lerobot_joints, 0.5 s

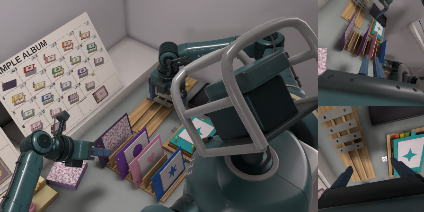R joints 88 54 -97 94 -91 81 -57, 488 -287 88, 0 1 -100, -99 -14 0, 110. L joints 72 45 -74 100 122 -67 -22, 425 53 178, -22 -75 -63, -86 -16 49, 14. Torso joints 375. Base. Camera -147 456 1037, 48 -53 -70, -74 -67 0
{"right_j1.pos": 88.4, "right_j2.pos": 53.7, "right_j3.pos": -97.5, "right_j4.pos": 94.5, "right_j5.pos": -91.5, "right_j6.pos": 80.9, "right_j7.pos": -57.2, "right_grip.pos": 100, "left_j1.pos": 72.3, "left_j2.pos": 44.7, "left_j3.pos": -73.8, "left_j4.pos": 99.6, "left_j5.pos": 121.6, "left_j6.pos": -66.8, "left_j7.pos": -22.2, "left_grip.pos": 12, "t1.pos": 374.7, "forward.pos": 0.0, "left.pos": 0.0, "turn_left.pos": 0.0}

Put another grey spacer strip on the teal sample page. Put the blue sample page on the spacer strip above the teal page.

{"right_j1.pos": 83.5, "right_j2.pos": 45.4, "right_j3.pos": -94.7, "right_j4.pos": 69.9, "right_j5.pos": -91.0, "right_j6.pos": 78.9, "right_j7.pos": -75.3, "right_grip.pos": 100, "left_j1.pos": 66.4, "left_j2.pos": 56.1, "left_j3.pos": -77.6, "left_j4.pos": 127.1, "left_j5.pos": 102.1, "left_j6.pos": -52.0, "left_j7.pos": -16.6, "left_grip.pos": 12, "t1.pos": 376.2, "forward.pos": -0.1, "left.pos": 0.0, "turn_left.pos": 0.0}
